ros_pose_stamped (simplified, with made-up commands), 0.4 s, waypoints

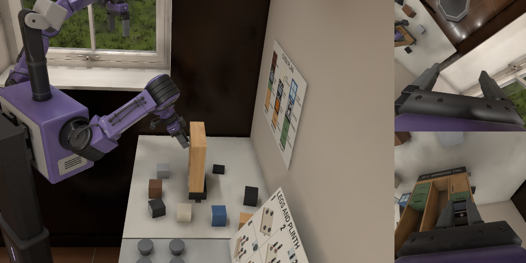R 533 -230 182, 36 -34 -87, 68 73 0, 30. L 526 202 565, 0 0 -100, 0 100 0, 94. Base. Camera -461 -1190 1069, 64 57 -51, 69 -72 5
right_pose: {position: {x: 0.5334, y: -0.2300, z: 0.1818}, orientation: {x: 0.356, y: 0.898, z: -0.095, w: 0.240}}
right_gripper: {position: 0.0296}
left_pose: {position: {x: 0.5257, y: 0.2022, z: 0.5651}, orientation: {x: 0.000, y: 1.000, z: 0.000, w: 0.000}}
left_gripper: {position: 0.0940}
base: {forward: 0.0000, left: 0.0000, turn_left: 0.000}

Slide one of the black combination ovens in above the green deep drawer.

right_pose: {position: {x: 0.5347, y: -0.2305, z: 0.1814}, orientation: {x: 0.355, y: 0.898, z: -0.095, w: 0.241}}
left_pose: {position: {x: 0.5262, y: 0.2016, z: 0.5650}, orientation: {x: 0.000, y: 1.000, z: 0.000, w: 0.000}}
base: {forward: -0.0001, left: 0.0000, turn_left: 0.000}
